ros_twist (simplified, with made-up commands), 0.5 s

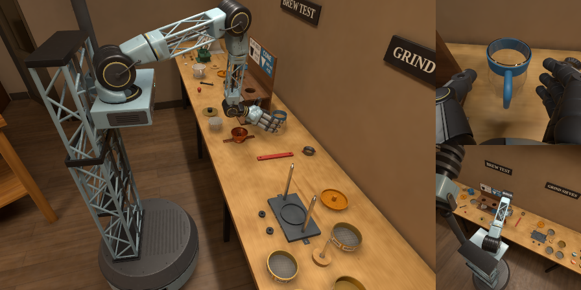R 786 256 891, 90 11 -42, 12 -99 1, 119, tips 0 -72 176, 30 70 178, 0 70 178, -30 70 178. Base. Camera 315 -964 1738, 10 77 -63, 99 -13 0

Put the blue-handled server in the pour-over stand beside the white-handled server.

twist: {linear: {x: 0.073, y: 0.014, z: -0.069}, angular: {x: 0.00, y: 0.01, z: 0.00}}
gripper: {position: 0.107}
thumb: {thumb_x: 0.000, thumb_y: 0.017, thumb_z: 0.000}
index: {index_x: 0.000, index_y: -0.016, index_z: 0.000}
middle: {middle_x: 0.000, middle_y: -0.013, middle_z: 0.000}
ring: {ring_x: 0.000, ring_y: -0.016, ring_z: 0.000}
cmd_vel: {linear: {x: 0.000, y: 0.000}, angular: {z: 0.000}}
